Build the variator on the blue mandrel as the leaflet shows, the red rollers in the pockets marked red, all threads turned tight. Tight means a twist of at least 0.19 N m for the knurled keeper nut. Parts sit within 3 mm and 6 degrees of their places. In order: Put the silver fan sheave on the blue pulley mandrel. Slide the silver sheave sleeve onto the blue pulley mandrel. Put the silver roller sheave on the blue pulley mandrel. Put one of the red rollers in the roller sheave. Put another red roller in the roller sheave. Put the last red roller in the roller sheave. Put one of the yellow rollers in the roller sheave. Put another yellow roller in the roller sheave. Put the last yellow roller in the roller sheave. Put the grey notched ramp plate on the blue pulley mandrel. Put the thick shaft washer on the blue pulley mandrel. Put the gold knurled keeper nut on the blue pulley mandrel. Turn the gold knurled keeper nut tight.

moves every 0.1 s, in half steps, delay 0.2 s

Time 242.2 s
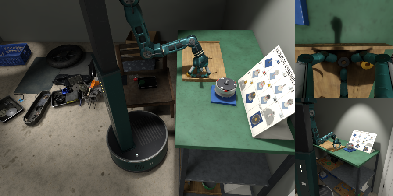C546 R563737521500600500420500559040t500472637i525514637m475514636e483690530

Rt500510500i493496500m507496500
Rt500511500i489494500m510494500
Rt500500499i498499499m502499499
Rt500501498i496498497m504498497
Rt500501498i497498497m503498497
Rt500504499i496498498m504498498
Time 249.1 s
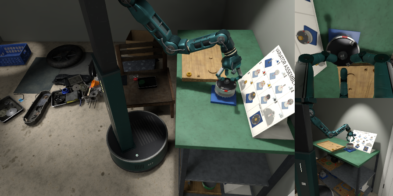C546 R591706478500600500421500561037t500473637i523513637m477513637e519671511

R494492506
hold
hold
hold
Rt500493506i506504506m494504506
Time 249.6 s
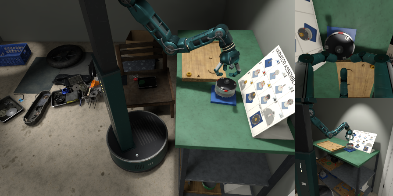C546 R589701480500600500422500562037t500473637i523513637m477513637e519672511

Rt500477514i521512515m479512515
Rt500459516i534519516m466520516
Rt500453509i539522510m461522510
hold
Rt500482498i519511498m482511498
Rt500493499
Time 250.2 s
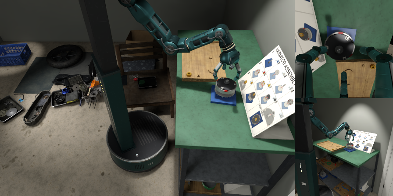C546 R589701480500600500422500562111t500434654i554531654m445532654e519672511

Ri505503499m495503499
hold
hold
R496484506t500506500i497498500m503498500
R489474513t500512500i492495500m508495500
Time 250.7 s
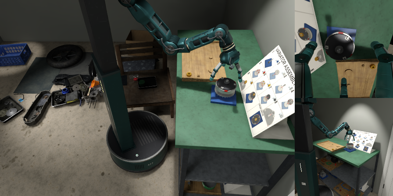C546 R589701480500600500422500562148t500415652i573542652m427542652e519672511

R472488530500502500500t500512500i490494500m510494500
R455510547t500509500i490494500m510494500
R444522561500504500500t500506500i490494500m510494500
R438528568500504502500t500505500i490494500m510494500
R436530570500502502500t500505500i490494500m510494500
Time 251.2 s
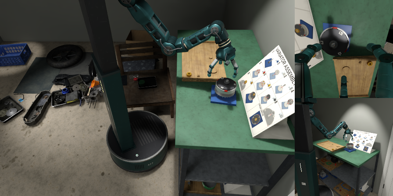C546 R583699486501600500422500563128t500429653i563536653m437536653e515675515

R438532570500502502500t500506500i490494500m510494500
R438532570t500507500i490494500m510494500
R436532570t500508500i490494500m510494500
R436532568502498500500t500508500i490494500m510494500
R438532566502496500500t500508500i490494500m510494500
